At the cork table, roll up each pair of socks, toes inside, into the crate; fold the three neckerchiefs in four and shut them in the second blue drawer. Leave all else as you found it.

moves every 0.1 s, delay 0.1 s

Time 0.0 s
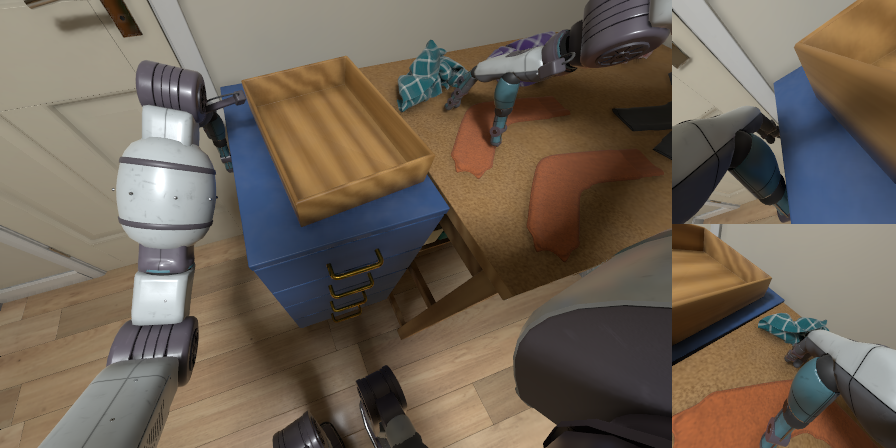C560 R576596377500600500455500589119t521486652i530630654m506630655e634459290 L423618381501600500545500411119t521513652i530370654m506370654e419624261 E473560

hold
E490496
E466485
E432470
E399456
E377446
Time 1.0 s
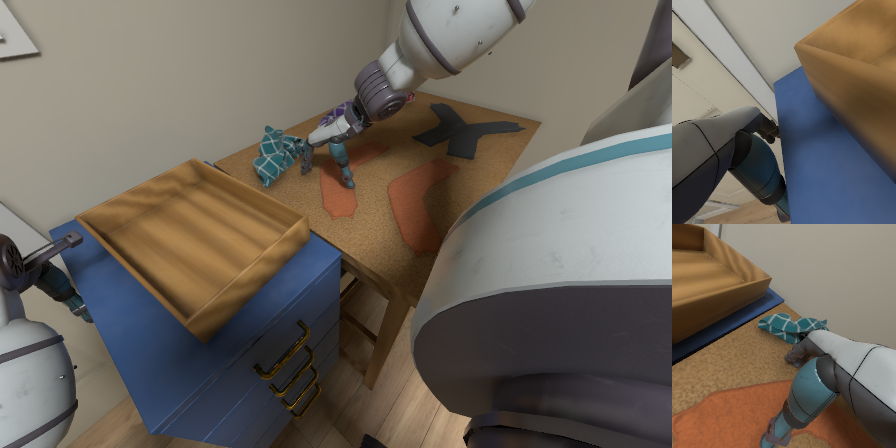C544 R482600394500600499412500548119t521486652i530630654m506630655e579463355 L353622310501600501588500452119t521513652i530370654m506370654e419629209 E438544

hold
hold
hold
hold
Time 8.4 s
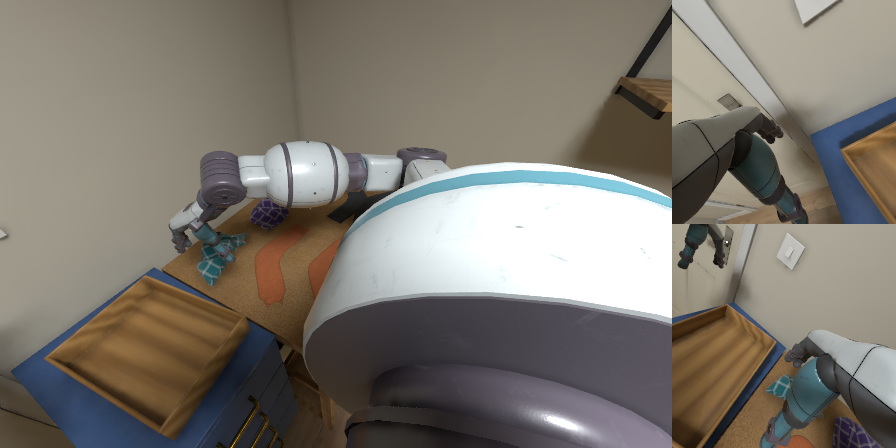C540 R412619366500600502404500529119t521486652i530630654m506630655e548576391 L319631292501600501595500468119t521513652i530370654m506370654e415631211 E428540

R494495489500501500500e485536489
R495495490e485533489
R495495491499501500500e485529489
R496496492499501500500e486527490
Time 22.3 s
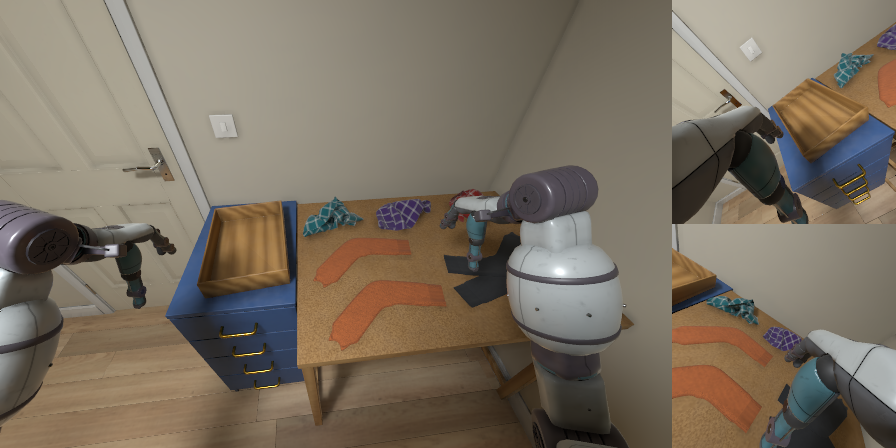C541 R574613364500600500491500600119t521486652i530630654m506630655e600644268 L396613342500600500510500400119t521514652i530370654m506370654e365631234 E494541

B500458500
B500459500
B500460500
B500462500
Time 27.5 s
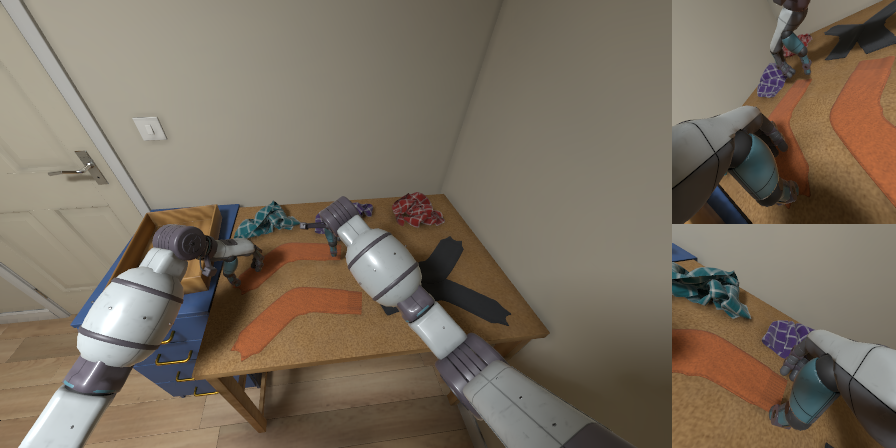C541 R495661409500600500504500600053t522521653i530594654m506594654e566638297 L428661378500600500440500420053t522479653i530406654m506406654e381637255 E494541

Rt499500500i500502500 L499501500
R500504502m500500501 L499504501i500496501m500499501
R500507504t500501500i500501500 L498507502500501500500
R499511505t500503500i500498500m500499500 L498511503
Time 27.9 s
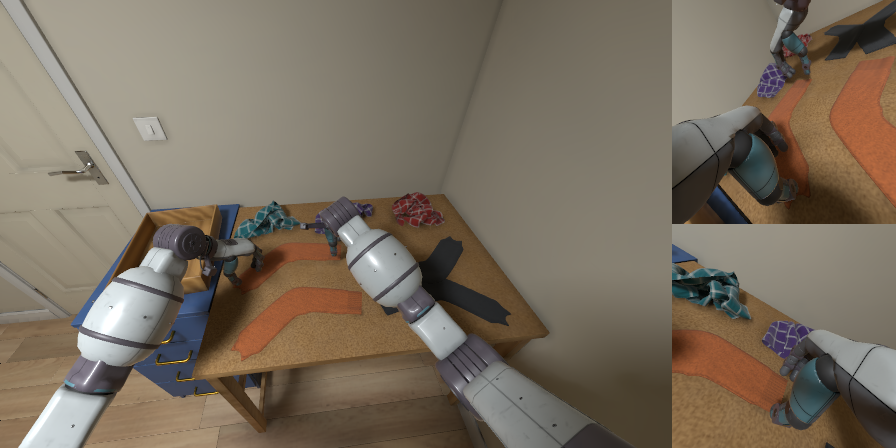C541 R495661409500600500504500600051t521522653i530593654m505594654e566638297 L428661379500600500440500420051t521477653i530406655m505406654e381637255 E494541

R498513506t500501500i500499500m500498499 L497513504500501501500
R497515507t500502500i500499500 L498514504500501501500
R497514507t500505500i500498500m500497500 L498514504501501500500
R498511506t500501500i500500501m500500501 L498511504501501500500
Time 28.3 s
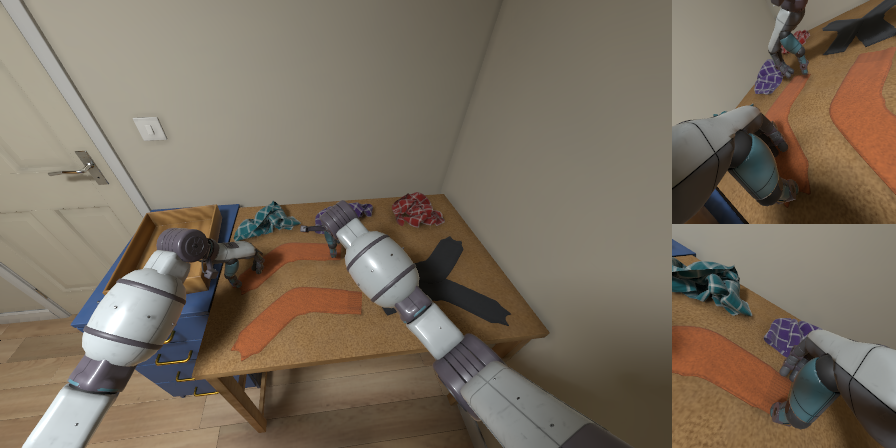C541 R495666412500600500504500600048t521524653i530592654m506592654e564638297 L427666380500600500439499421052t521478653i530406655m506405655e382637255 E494541

R499508504t500499500 L499508502500501500500
Rm500501500
hold
Ri500499499 L500500500
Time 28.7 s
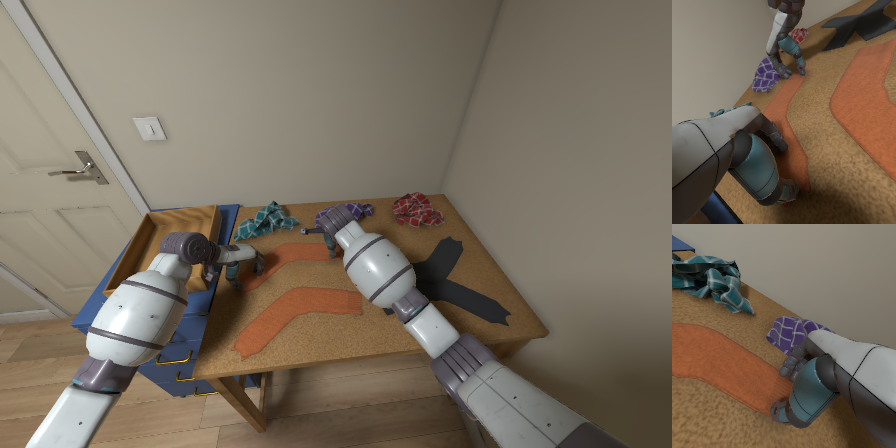C541 R494670414500600500504500600047t521525653i530592655m506592655e563638297 L426670381500600500438500422052t521478653i530406655m506405655e382637255 E494541

hold
hold
R500502500 L500501500
R500503500 L500503500
R500504500 L500504500
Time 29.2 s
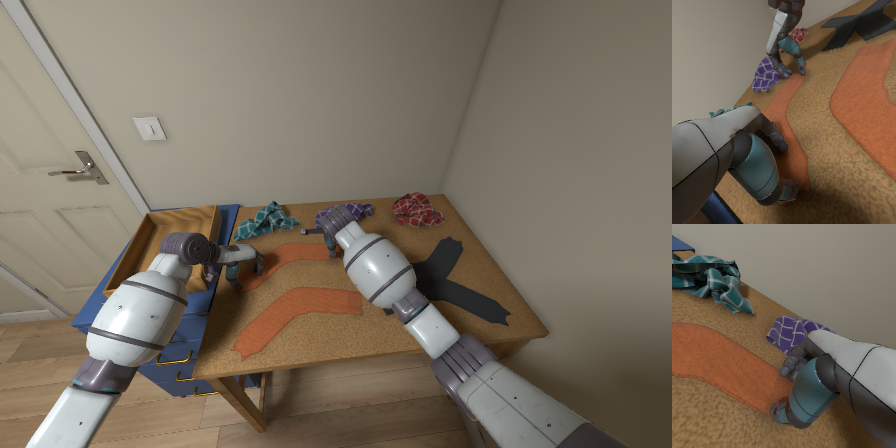C541 R494670414500600500504500600047t521524653i530591654m506592654e563639297 L426670381500600500438500422052t521478653i530406655m506405655e382638255 E494541

R500504500 L500504500
R500504500 L500504500
R500504500
R500505500i500501500
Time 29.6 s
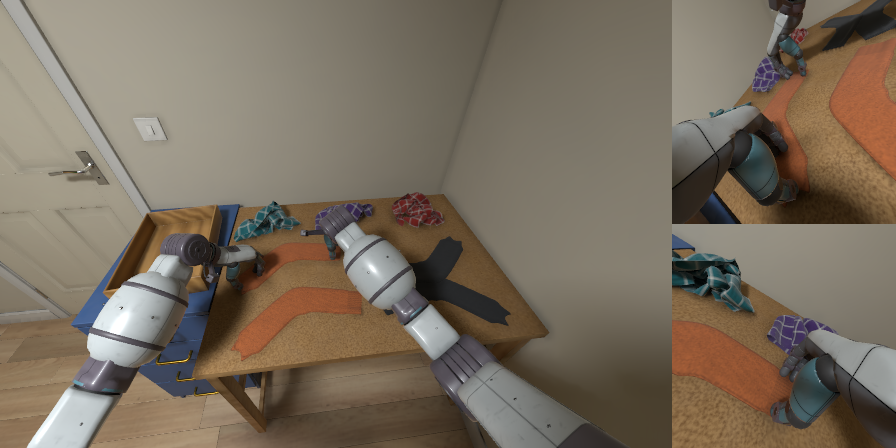C541 R494671414500600500504500600047t521524653i530591654m506592654e563639297 L426670382500600501438501422052t521478653i530406655m506406655e382638255 E494541

Li501500500
L500504500
Ri500501501 Lm500500499
R500504500
Rm500499500 L500504500
Lm499500500
R500504501 Li500499500
Lm499500501
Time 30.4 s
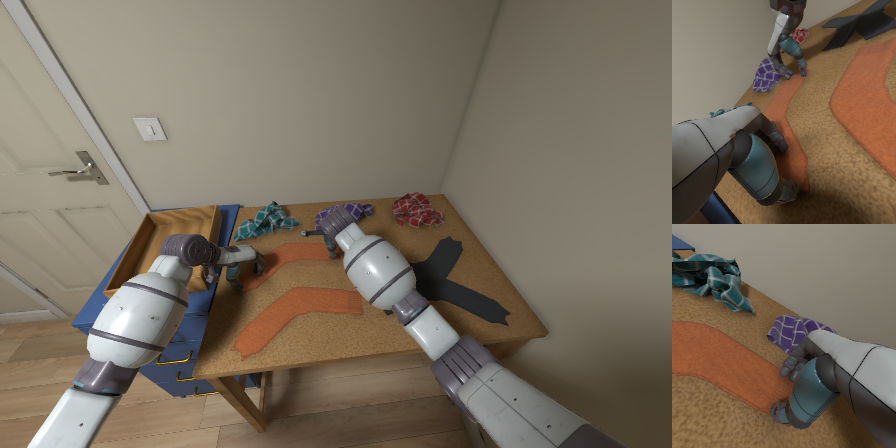C541 R494671414500600501504499600046t521524653i530591655m506592654e563639297 L426671382500600501438501422052t521478653i530406655m505406654e382638255 E494541

Ri501502500 Lm500500501
hold
R500504500m501500501 L500504500500500500500
R500503500500500499500t500501500i500499500m500499500 L500504500501500499500t500498500i500501500m500502500
Rt500503500 Lt500497500i500501500m500501500
R500504500t501508499i499495499m500497499 Lt501491499i500505499m501503499
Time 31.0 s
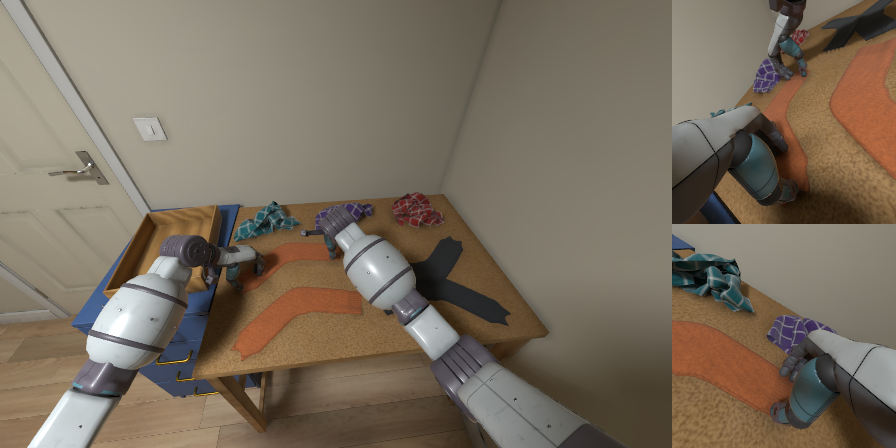C541 R494671414500600501504499600047t521524653i530591654m506591655e563639297 L426671382501600502438502422052t521478653i530406654m505406654e382638254 E494541

R500504501500500500500t501514498i500491499m500496499 L500504500t501485498i500509499m501504499
Rt501517497i500489498m500495499 Lt501481497i500511499m500506499
Rt502520496i500488498m500494499 Lt502478496i500513498m500507499
Rt501516497i500489498m500493499 Lt501483496i500513498m500508499
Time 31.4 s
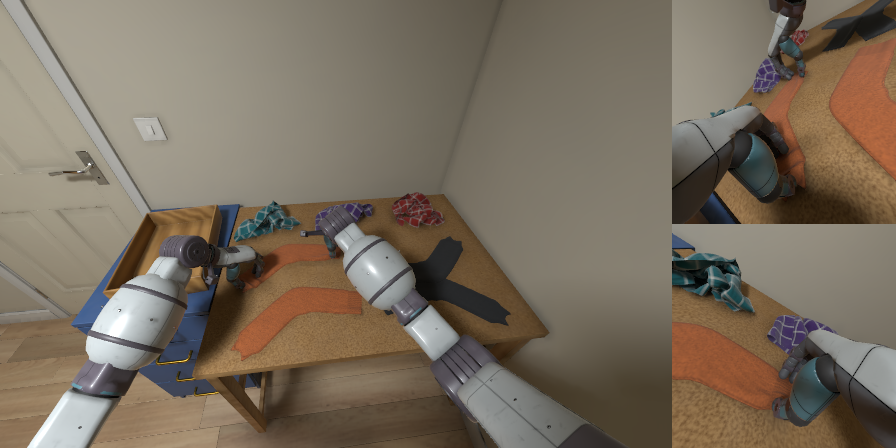C541 R494671414500600501504499600031t522534652i530584654m506588654e563639297 L426671381501600502438502422035t522467652i530413654m506410654e382638254 E494541

R500503499t501509498m500494499 Lm500507499
R500503499t500502500i500497500m500495500 L499503499t500499501i500505500m500505500
R500503499t499496502i500500501 L499504499t499505503i500500501
R500504499t499494502i500502501 Lt499508503i500498501m500501501
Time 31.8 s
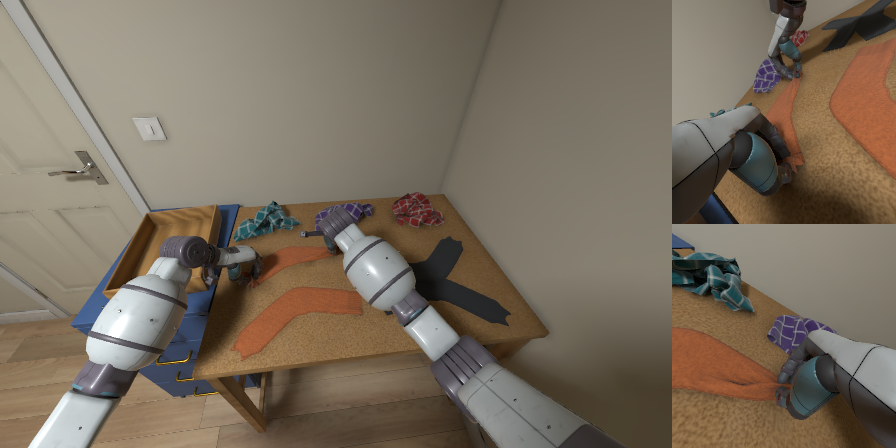C541 R494671414500600501504499600009t523549649i530574652m506581653e563639297 L426671381501600502438503422009t523451648i530424652m506418653e383638254 E494541

Rt499493502i500502501m500499501 Lt499506502m500501501
Rt499494502 Lt499505501i500498501
R500505500t499494502i500503501 Lt500504501i500498501
Rm500500501 Lt500504501i500497501
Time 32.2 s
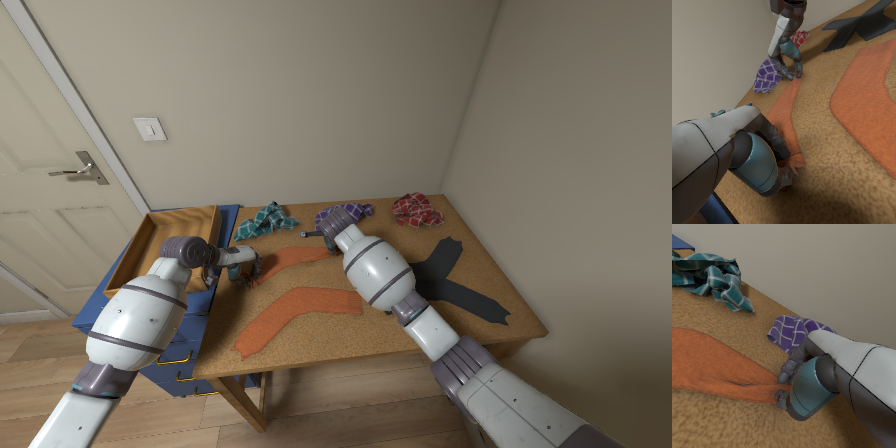C541 R494671414500600502504498600014t522543651i530575653m506579654e563639297 L426671382501600503438503422017t522458651i530423653m506419654e383638254 E494541

Rt499494502i500504502m500501501 Lt500505501i500496501m500500501
Rt499492502i500505502m500502501 Lt500507502i500494502m500498501
R501505499t499491502i500506502m500503501 Lt499509502i500494502m500497501
R501505500t499491502i500507501 Lt499508501i500494501
Rt500491502i500507501m500503501 Lt499509501i500494501m500497500
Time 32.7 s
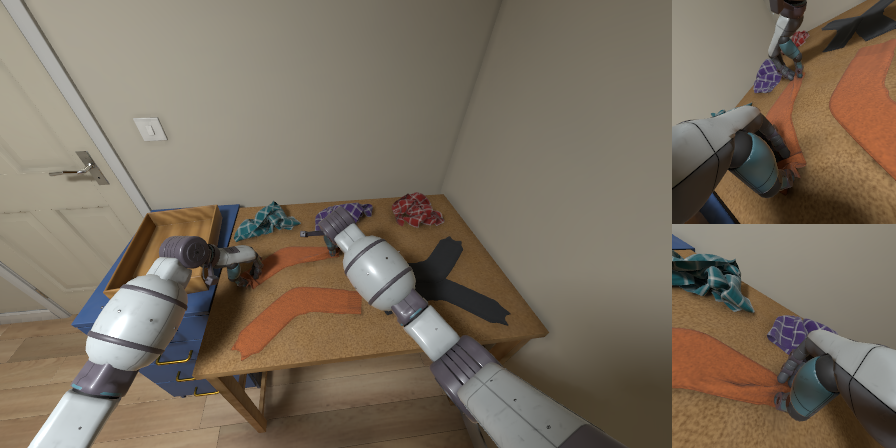C541 R494671414500600501504499600019t522540652i530577654m506581654e563639297 L426671382501600503438503422022t522462652i530421654m506418654e382638254 E494541

R500505501t500491502i500507501 L500504501t500509501i500493501
R500504500t500490501i500506501m500503500 Lt500509501i501493501
Rt500495501i500501501m500499500 Lt500503501i500498501m500500501
Rt500501500i500499500 Lt500499500i500501500
